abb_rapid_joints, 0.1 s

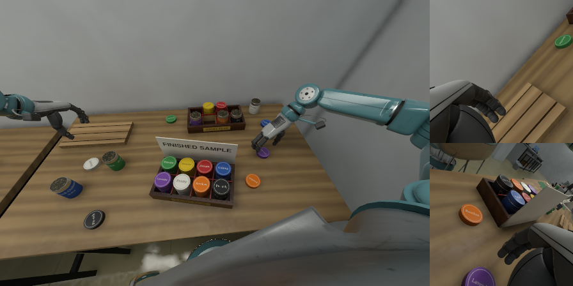R joints 64 76 -72 99 117 -66 -80, 398 -342 55, 1 0 -100, -1 100 0, 68, tips 15 5 124, 21 89 125, 5 88 125. L joints 94 46 -90 65 91 -50 -4, 657 316 143, 0 0 -100, -92 38 0, 65, tips 15 -7 125, 22 -87 125, 4 -86 125. Torso joints 307. Base. Head -20 51. Camera 139 -26 516, 58 -22 -78, -35 -94 0
T_ROB_R: MoveAbsJ [64.0,76.0,-72.3,99.3,117.1,-65.6,-79.6], vmax, fine, tool0;
T_ROB_R: g_MoveTo 68.1;
T_ROB_R: Set_thumb [14.7,5.4,124.5];
T_ROB_R: Set_index [21.1,88.6,125.3];
T_ROB_R: Set_middle [4.5,88.3,125.5];
T_ROB_L: MoveAbsJ [94.0,45.8,-89.8,65.5,91.3,-50.2,-3.6], vmax, fine, tool0;
T_ROB_L: g_MoveTo 64.5;
T_ROB_L: Set_thumb [15.3,-6.8,124.6];
T_ROB_L: Set_index [21.6,-86.7,125.5];
T_ROB_L: Set_middle [4.2,-86.0,125.3];
Set_torso [306.9];
Set_base [0.0,0.0,0.0];
Set_head [-20.2,51.5];

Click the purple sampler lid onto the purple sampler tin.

T_ROB_R: MoveAbsJ [63.4,75.8,-72.5,99.0,116.9,-64.9,-80.1], vmax, fine, tool0;
T_ROB_R: Set_thumb [14.7,5.1,124.5];
T_ROB_R: Set_index [21.1,88.5,125.3];
T_ROB_R: Set_middle [4.6,88.6,125.5];
T_ROB_L: g_MoveTo 64.7;
T_ROB_L: Set_thumb [15.3,-6.9,124.6];
T_ROB_L: Set_middle [4.3,-86.1,125.3];
Set_base [0.0,-0.2,0.0];
